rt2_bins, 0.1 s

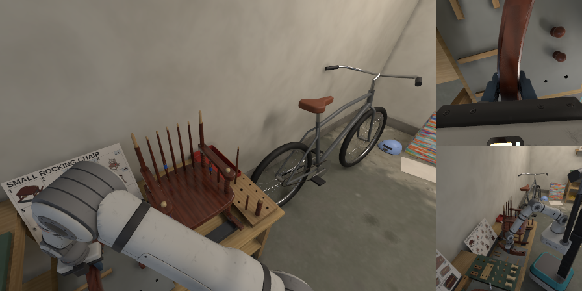R 335 508 142, 0 1 -100, 24 -97 0, 30. Base. Camera 7 133 907, 75 -16 -64, -20 -98 0

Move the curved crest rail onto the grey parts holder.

0 118 131 114 128 128 139 255 128 128 128
